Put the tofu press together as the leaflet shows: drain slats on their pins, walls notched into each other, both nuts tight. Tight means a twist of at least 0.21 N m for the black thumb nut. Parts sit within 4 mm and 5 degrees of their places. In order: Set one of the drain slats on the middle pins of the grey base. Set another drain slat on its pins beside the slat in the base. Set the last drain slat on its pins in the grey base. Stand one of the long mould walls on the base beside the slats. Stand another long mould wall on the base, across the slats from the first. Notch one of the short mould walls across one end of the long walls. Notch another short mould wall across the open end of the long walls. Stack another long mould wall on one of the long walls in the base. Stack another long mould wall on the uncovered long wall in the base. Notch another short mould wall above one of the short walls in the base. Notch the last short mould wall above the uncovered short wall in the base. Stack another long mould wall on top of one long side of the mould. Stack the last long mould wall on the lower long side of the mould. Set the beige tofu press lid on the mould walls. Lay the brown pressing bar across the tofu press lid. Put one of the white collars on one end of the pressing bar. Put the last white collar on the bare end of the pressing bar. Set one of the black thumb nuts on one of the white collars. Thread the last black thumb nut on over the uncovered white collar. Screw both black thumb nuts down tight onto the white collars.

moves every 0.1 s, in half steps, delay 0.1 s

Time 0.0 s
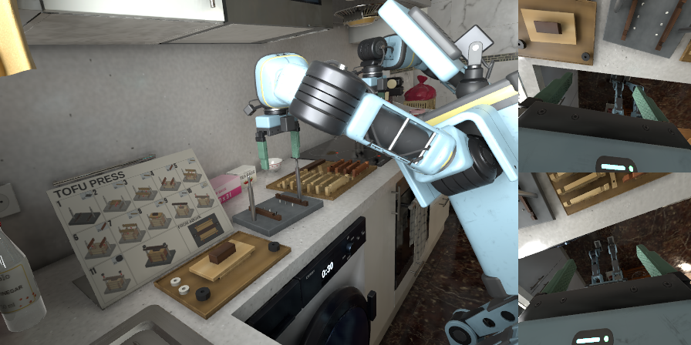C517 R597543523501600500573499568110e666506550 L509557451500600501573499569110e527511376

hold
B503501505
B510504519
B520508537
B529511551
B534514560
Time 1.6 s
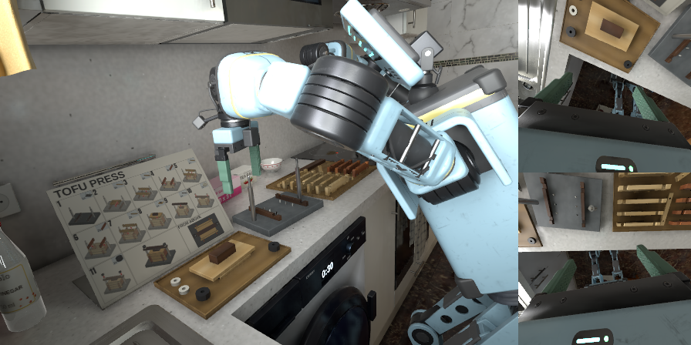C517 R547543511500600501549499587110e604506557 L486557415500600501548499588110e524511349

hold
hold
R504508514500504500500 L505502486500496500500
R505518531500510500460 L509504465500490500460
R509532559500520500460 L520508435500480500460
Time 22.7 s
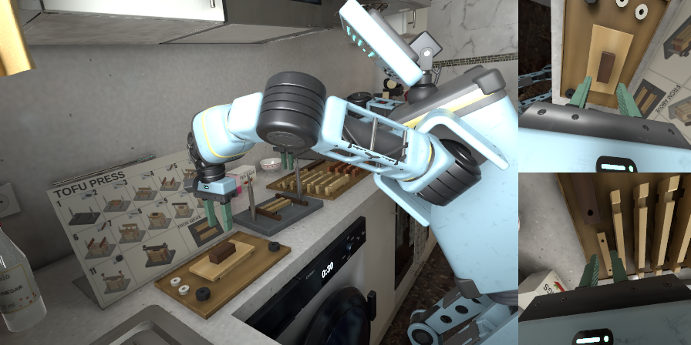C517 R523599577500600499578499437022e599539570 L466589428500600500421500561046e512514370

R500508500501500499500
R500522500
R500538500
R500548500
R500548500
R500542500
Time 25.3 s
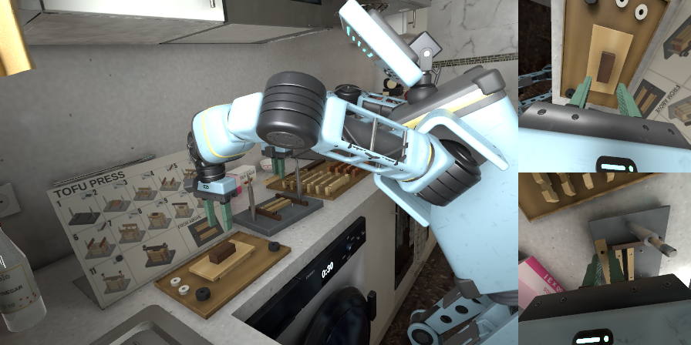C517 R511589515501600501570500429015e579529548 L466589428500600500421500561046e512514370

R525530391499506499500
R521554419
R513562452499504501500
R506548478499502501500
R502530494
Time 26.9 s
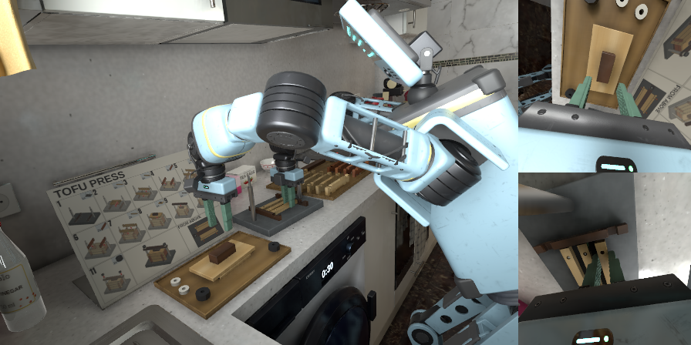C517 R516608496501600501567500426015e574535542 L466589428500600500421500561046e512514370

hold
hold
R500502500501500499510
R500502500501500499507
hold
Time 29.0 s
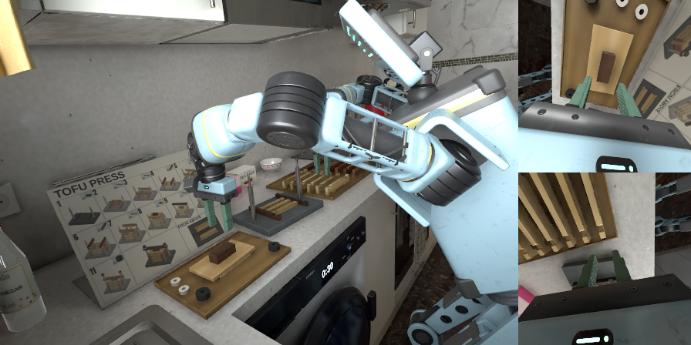C517 R551590523501600500573500431028e609525571 L466589428500600500421500561046e512514370

R492518611500496497500
R490522593500496497500
R491522561
R496520534
R498512511
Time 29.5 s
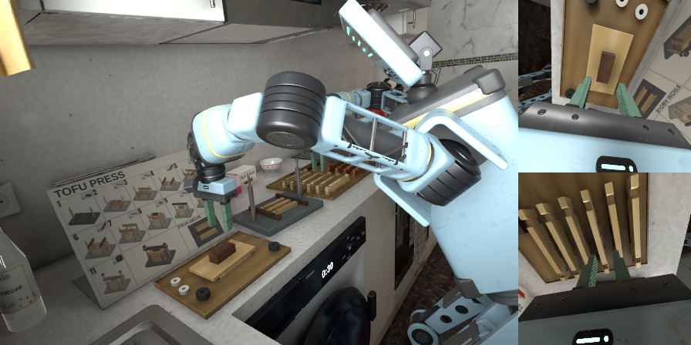C517 R551595549502600499575498434028e621532579 L466589428500600500421500561046e512514370

R499504504
hold
hold
R499514499501500501500
R499528499
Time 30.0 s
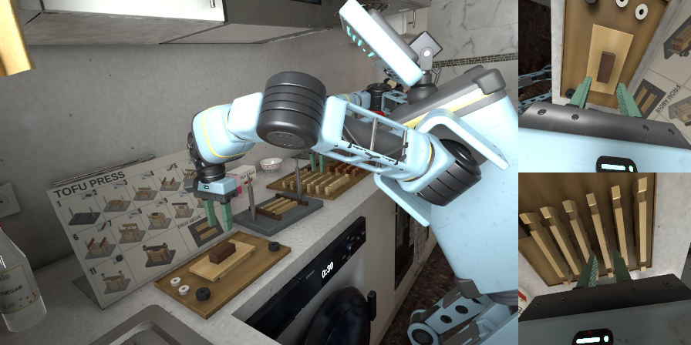C517 R551597551501600500575499434028e621533579 L466589428500600500421500561046e512514370

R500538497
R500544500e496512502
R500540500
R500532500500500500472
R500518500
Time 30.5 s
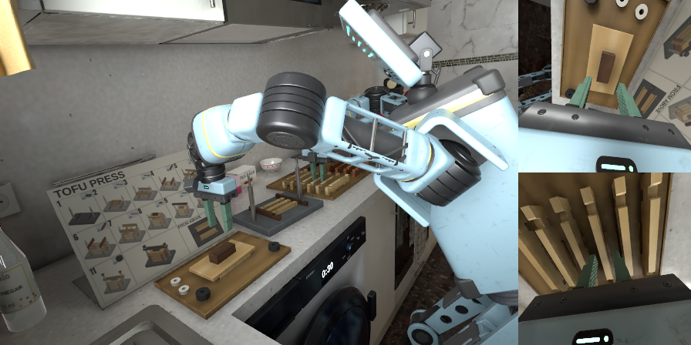C517 R551607550501600500575499434028e619536579 L466589428500600500421500561046e512514370

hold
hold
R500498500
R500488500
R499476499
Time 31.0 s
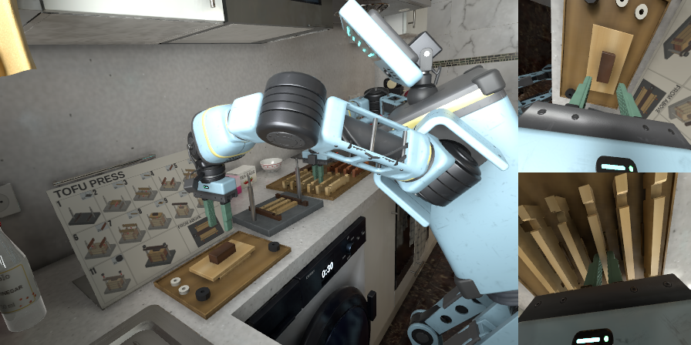C517 R551608550501600500575499434011e619537579 L466589428500600500421500561046e512514370

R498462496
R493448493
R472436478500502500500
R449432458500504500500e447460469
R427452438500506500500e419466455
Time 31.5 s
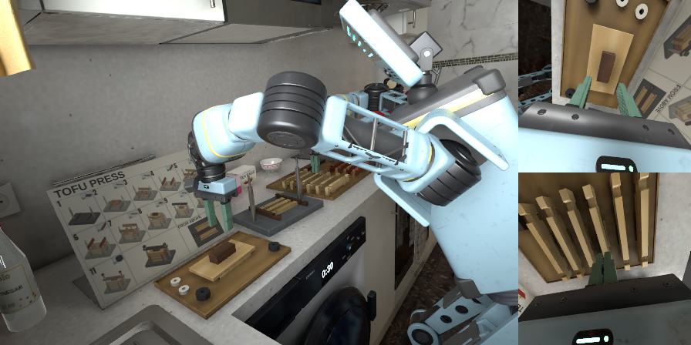C517 R545593545501600500574499433000e614530576 L466589429500600500421500561046e512514370

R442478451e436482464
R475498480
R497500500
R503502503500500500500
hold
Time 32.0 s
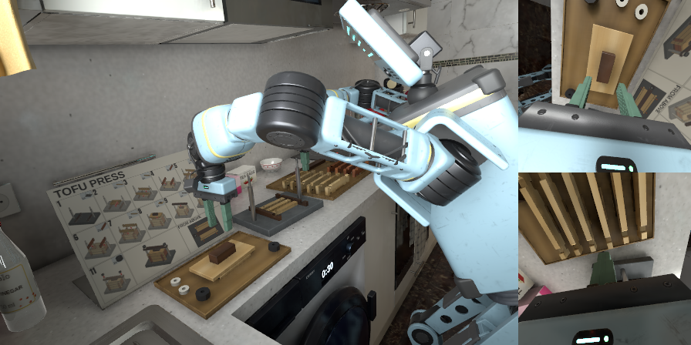C517 R537591539501600500573499432000e606528571 L466589429500600500421500561046e512514370

hold
R510506509
R524512521500498500500
R545522537500496500500
R555526546500496500528
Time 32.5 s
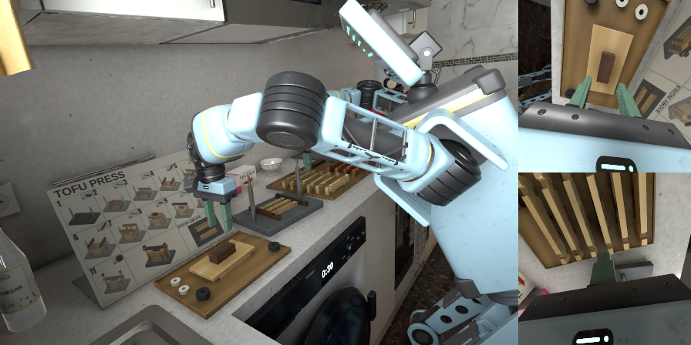C517 R542593544501600500574500433000e611530574 L466589428500600500421500561046e512514370

R548524540499496499500
R531516528
R515508513
hold
hold
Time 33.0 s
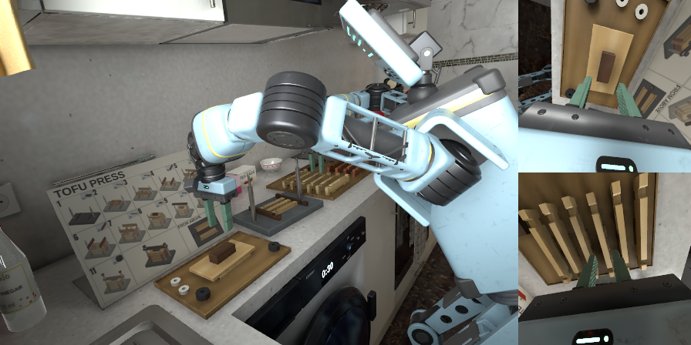C517 R550597550501600500575499434028e620533578 L466589428500600500421500561046e512514370

R500500500
R500502500
R500512500500498500500
R501526499499498501500
R501538499499498501500e499508501
R503542500e494510500
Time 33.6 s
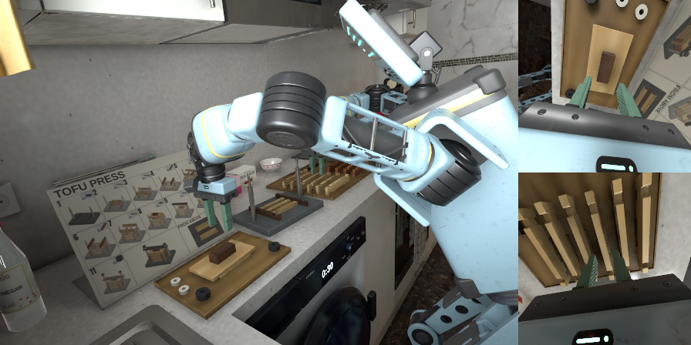C517 R550602550501600499576498435028e619534579 L466589428500600500421500561046e512514370

R500536500
R500530500
R500518500
hold
hold
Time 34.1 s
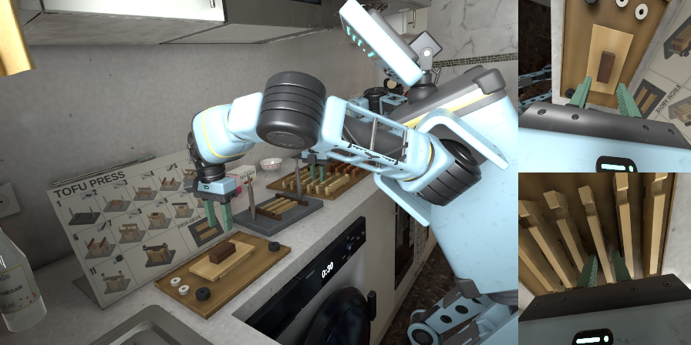C517 R550608550501600499576499435028e619537579 L466589428500600500421500561046e512514370

R500500500500500500472
hold
hold
hold
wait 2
R500490500
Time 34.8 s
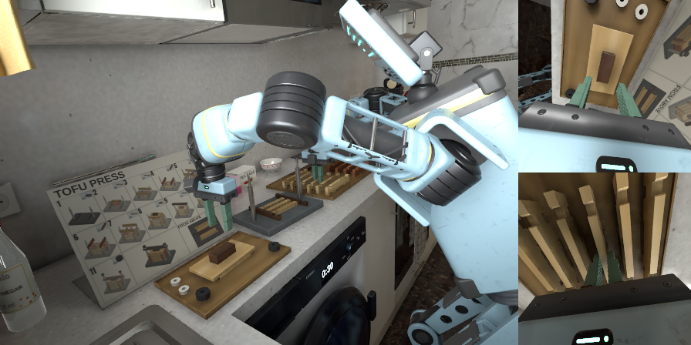C517 R550608550501600499576499435011e619537579 L466589428500600500421500561046e512514370

R500476500
R497460497
R493448493
R472436478500502500500
R451432459500504500500
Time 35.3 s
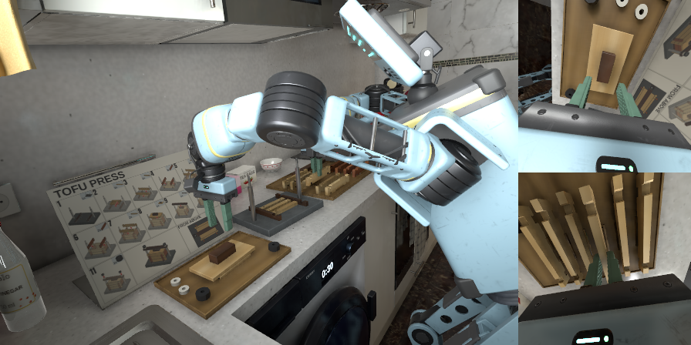C517 R549599549501600499576499435011e619534579 L466589428500600500421500561046e512514370

R428452439501504499500e425466458
R414476429501506501500e407474445
R406492425501506501500
R406498422501506501500
R406498422501508501500
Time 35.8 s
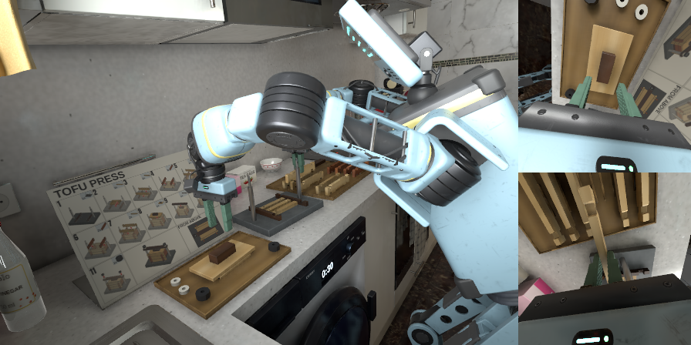C517 R528590531501600500573499431011e598527566 L466589428500600500421500561046e512514370

R406500422501508501500
R405502423500506503500
R409508425500506503500
R421522435
R438538450501504501500
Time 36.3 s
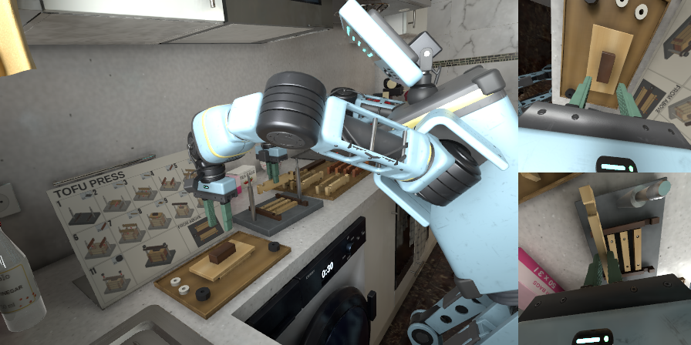C517 R503591511501600501568500427011e575531543 L466589428500600500421500561046e512514370

R461540471
R482532490
R496518502
R500506503
hold
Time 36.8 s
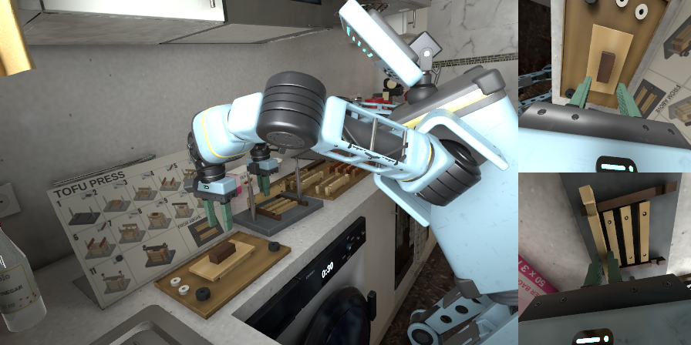C517 R496598505500600501567501426011e567538531 L466589428500600500421500561046e512514370

hold
R499504501499500499500
R499510501
R500514500
R500514500
R500516500499500501500
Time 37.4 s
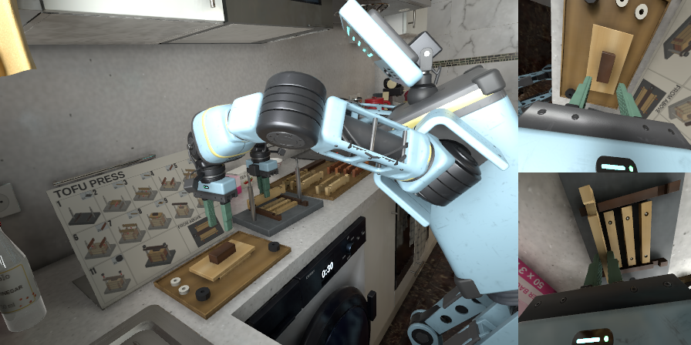C517 R496600505501600501567500426011e567540531 L466589428500600500421500561046e512514370

R500518500e500502503
R500520500
R500516500
R500510500
hold
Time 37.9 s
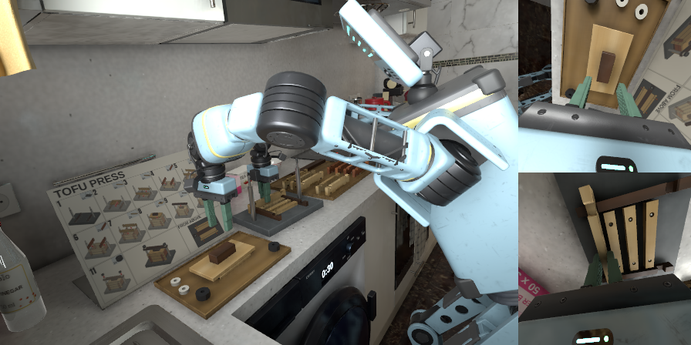C517 R496604506500600500567500426011e567541531 L466589428500600500421500561046e512514370

hold
R500508500500500500510
hold
hold
hold
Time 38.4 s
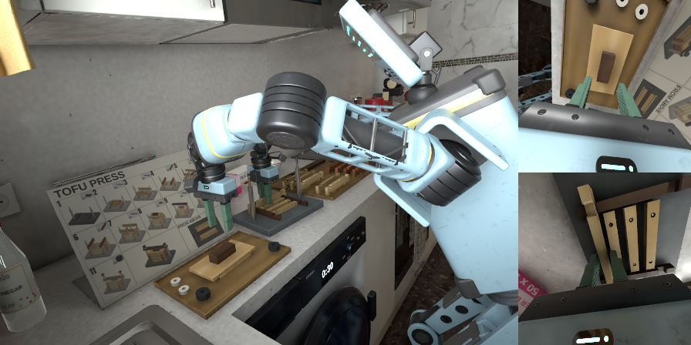C517 R496605505500600500567500426021e567541531 L466589428500600500421500561046e512514370

R501496501
R500488500
R500476500
R503458503
R509442511500498500507
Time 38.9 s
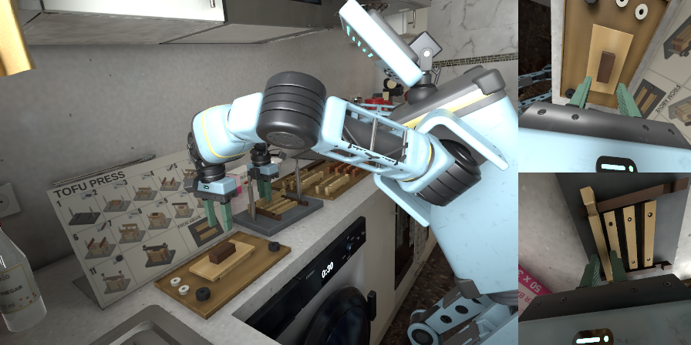C517 R496602506500600500567500426021e567540532 L466589428500600500421500561046e512514370

R532436534
R554442556499496499500
R571462577499496499500
R583486584500494497500
R589504587500494497500e579486592
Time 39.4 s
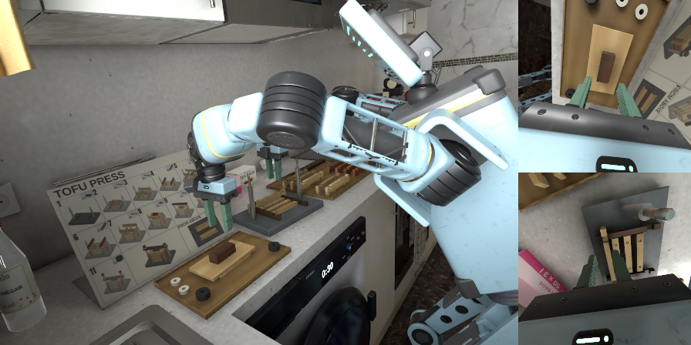C517 R508588519500600500569500428028e577530545 L466589428500600500421500561046e512514370

R591510581500494500500e587488586
R598512574500494500500
R606512565500494497500
R612512551500496497500
R613512539499496499500
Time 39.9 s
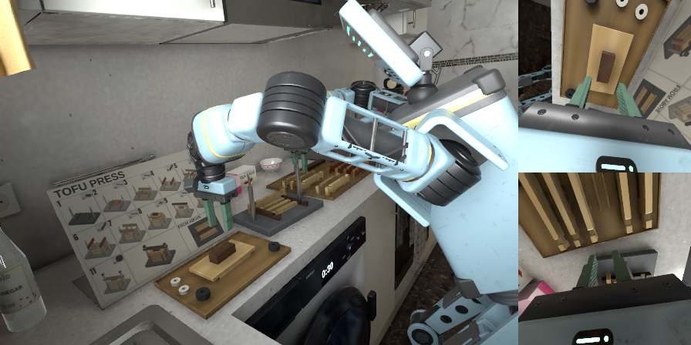C517 R535591538501600500573499432028e601528568 L466589428500600500421500561046e512514370

R605516526499496499500
R589520517500496497500e575510530
R559522512e549506517
R532520507
R511514502
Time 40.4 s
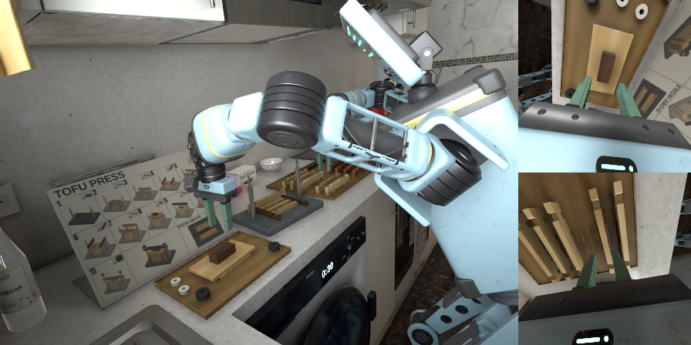C517 R558596544501600499575499434028e625531579 L466589428500600500421500561046e512514370

hold
R500500500
hold
R500502500
R500514500
R500526500
R501538499
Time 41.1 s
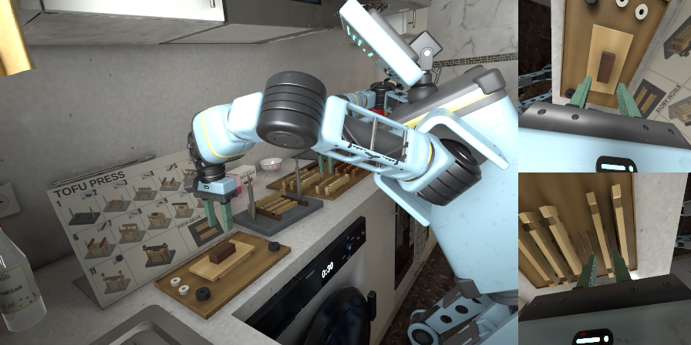C517 R558598544501600499575498434028e625532580 L466589428500600500421500561046e512514370

R501544499
R500540500
R500530500501500501472
R500516500
hold
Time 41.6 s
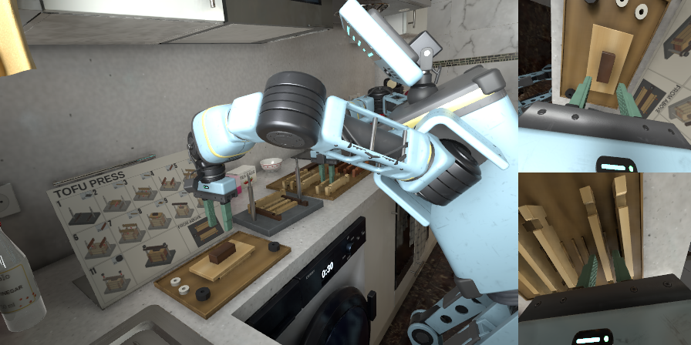C517 R558608544501600500575499434028e623537580 L466589428500600500421500561046e512514370

hold
hold
R500490500
R500476500
R498458496e504476496
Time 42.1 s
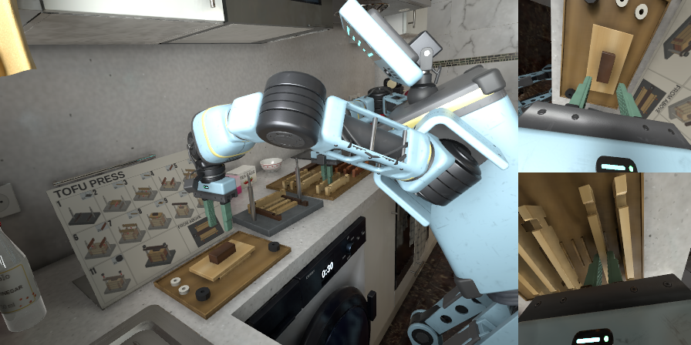C517 R558607544501600500575499434011e623537580 L466589428500600500421500561046e512514370

R494444486
R482436457500502500500
R467434428500504500500
R456452405501504499500e420460458
R450476391501506499500e406464446
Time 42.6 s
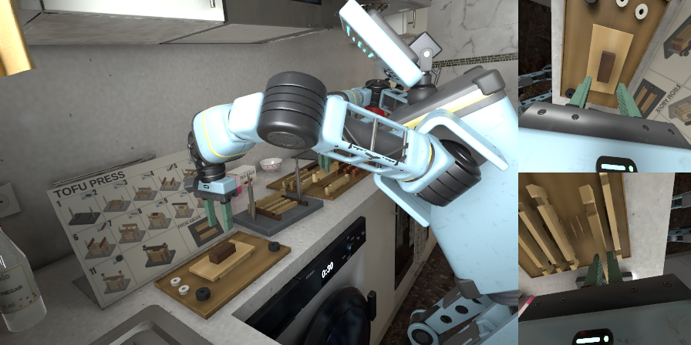C517 R553592533501600500574500433011e618529577 L466589428500600500421500561046e512514370

R445492387500506500500e403474438
R440496387499506501500e404484431
R430498395499506501500e408490423
R422500401e412500419
R408500413499504501500e417506413
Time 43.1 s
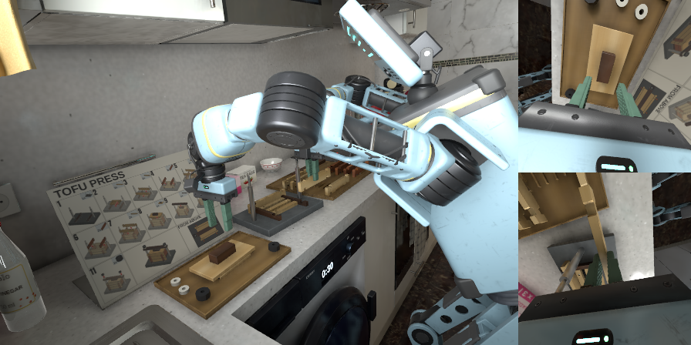C517 R537590504501600501570499429011e592522559 L466589428500600500421500561046e512514370

R402504426499506501500
R410522442
R424536456501504501500
R453538477
R480532493
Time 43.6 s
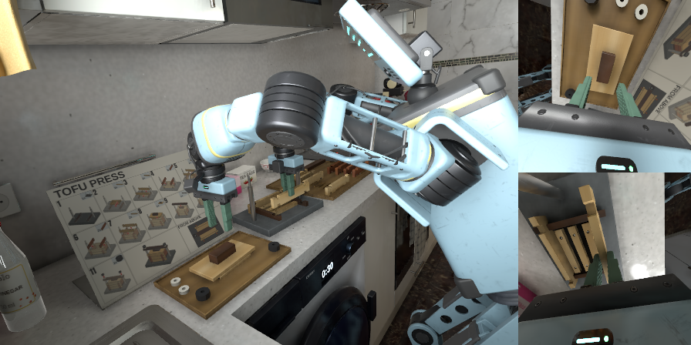C517 R514595487502600501567499426011e572528536 L466589428500600500421500561046e512514370

R496520502
hold
hold
hold
R500504503
R499510504499500501500
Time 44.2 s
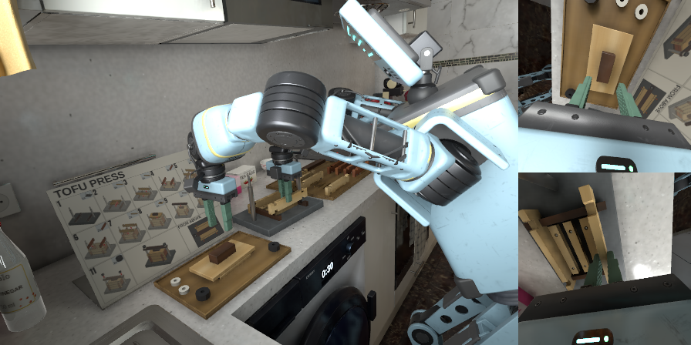C517 R513598486501600501567500426011e571531534 L466589428500600500421500561046e512514370

R499514504
R499514501
R500516500
R500518500
R500518500
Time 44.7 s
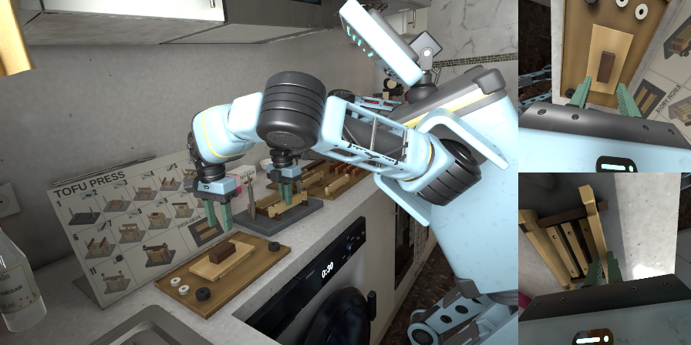C517 R513601487500600500567500426011e570533535 L466589428500600500421500561046e512514370

R500516500
R499512501
hold
hold
R500504500500500500510
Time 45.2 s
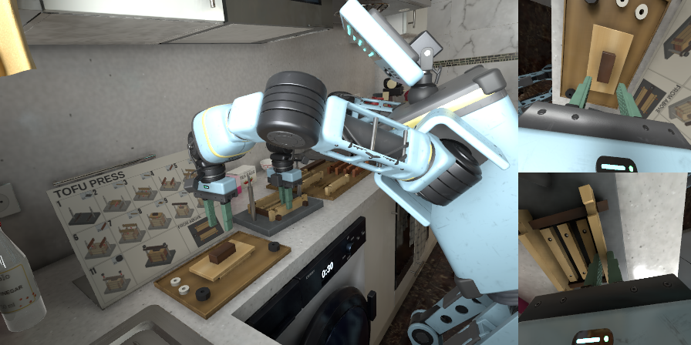C517 R513604487500600500567500426011e570534535 L466589428500600500421500561046e512514370

hold
hold
hold
R500492500
R500480500
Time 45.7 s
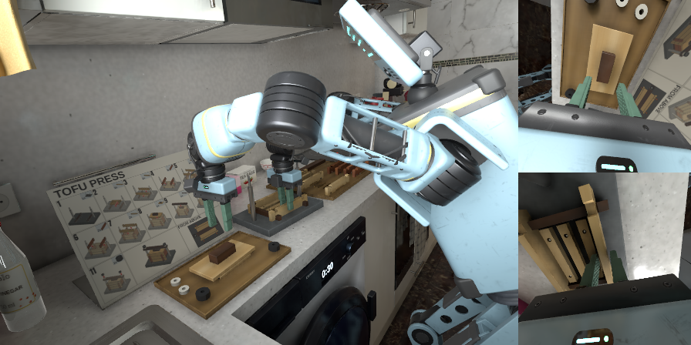C517 R513604487500600500567500426021e570534535 L466589428500600500421500561046e512514370

R500462503
R504442504
R525436520500498500507
R559444547e550454561
R585464570500498500500e569458582
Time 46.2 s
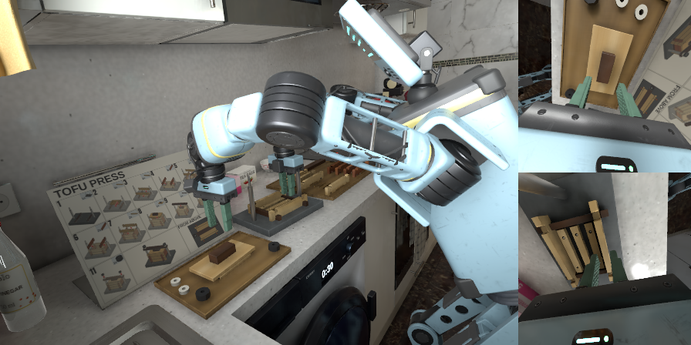C517 R517592490500600500568500427021e573528538 L466589428500600500421500561046e512514370

R598482579
R603498580500496497500
R603506580500496497500
R603510583500496497500
R602512588e608508574
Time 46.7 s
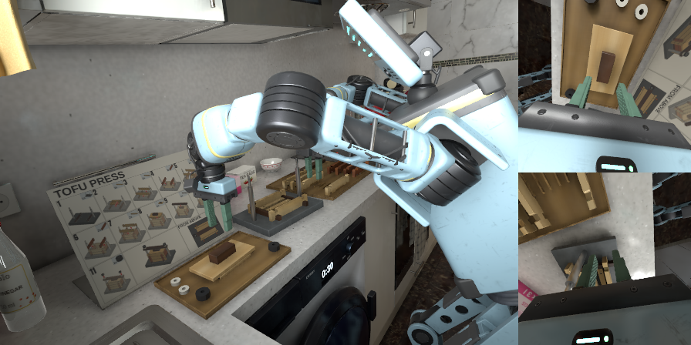C517 R543589511500600500570500429028e595523561 L466589428500600500421500561046e512514370

R595512592501496499500e613512566
R588512600e623522561
R580512606501496499500
R572512612500496497500
R562512617500496497500
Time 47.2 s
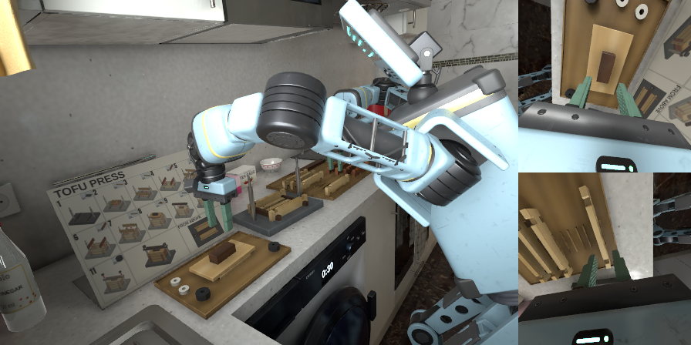C517 R567592536500600500572500431028e626528579 L466589428500600500421500561046e512514370

R553512622501496499500e607542518
R544512625501496499500e590536507
R536512628e571530501
R527512626501498499500
R522510616501496499500
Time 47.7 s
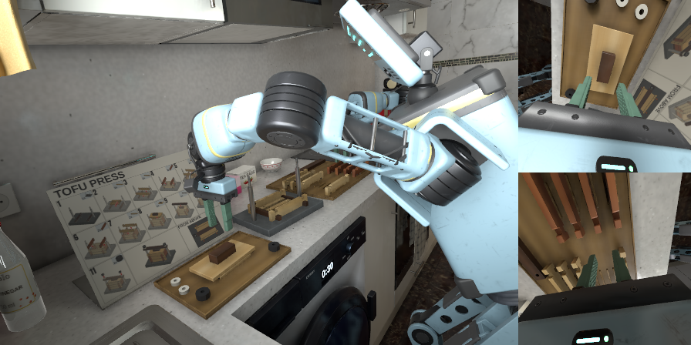C517 R580595572501600499575499433028e655540583 L466589428500600500421500561046e512514370

R515508594
R511506563
R505504534
R501500514
hold
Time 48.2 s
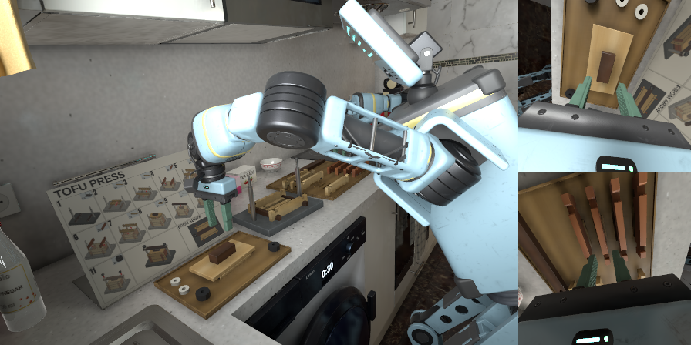C517 R582597587501600499575498434028e658543583 L466589428500600500421500561046e512514370

R500500500
hold
R500508500
R500520497
R500534494
R500542497
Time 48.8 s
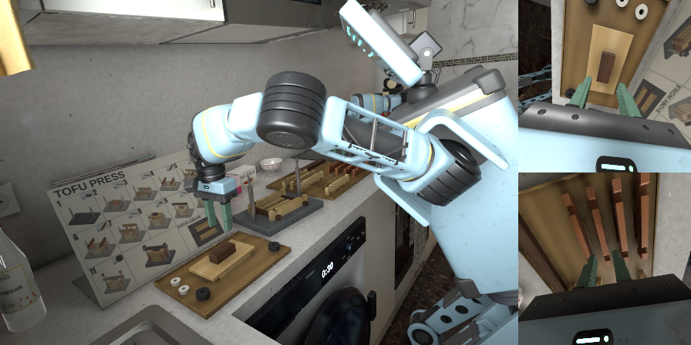C517 R582598586501600499575499434028e658543583 L466589428500600500421500561046e512514370

R499544499501500501500
R500538500
R501526499500500500472
hold
R500502500
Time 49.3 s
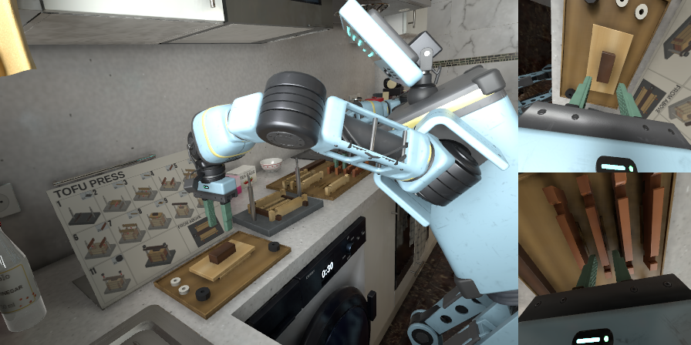C517 R582608586501600500575499434025e658546583 L466589428500600500421500561046e512514370

hold
hold
hold
R500494500
R500482500e503490497
R497466497e501484499
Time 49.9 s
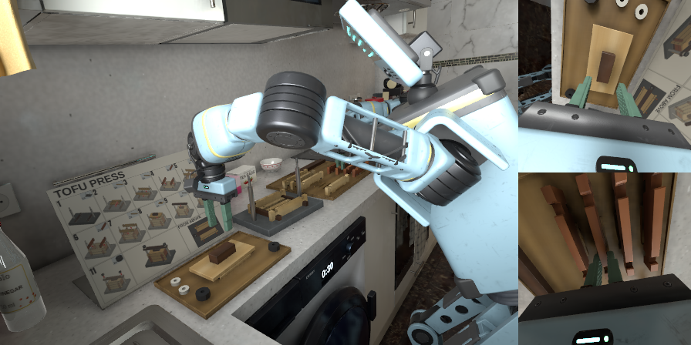C517 R582608586501600500575499434011e658545583 L466589428500600500421500561046e512514370

R492450491500496500500
R480438471500488500500
R463430446500476500500
R446432422500468500500
R435440408500464500500e425450495
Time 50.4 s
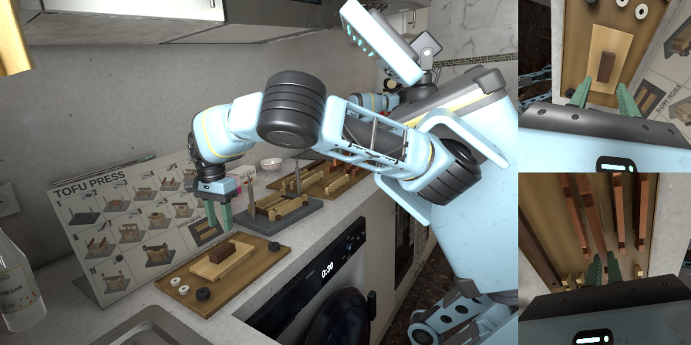C517 R578594580501600500581500442011e654540583 L466589428500600500421500561046e512514370

R432448402500464500500e419446489
R432452399499462499500e413452484
R432454399497460500500e409458478
R432456402499458501500e410460471
R432454402499458501500e409462464
